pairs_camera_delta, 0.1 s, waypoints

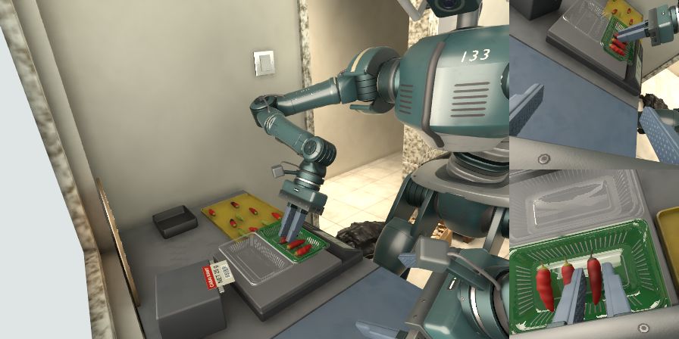R 77 154 686, -35 93 3, -52 -22 83, 19. L 184 167 396, -34 29 89, 68 -58 45, 110. Base. Camera 438, -12 -94 -32

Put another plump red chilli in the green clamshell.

R: position x=+0 y=+0 z=+0 rotation rx=-0.1 ry=+0.4 rz=+0.2 grip=+2 | L: position x=+0 y=-1 z=+0 | base forward=+0 left=+0 turn_left=+0.0
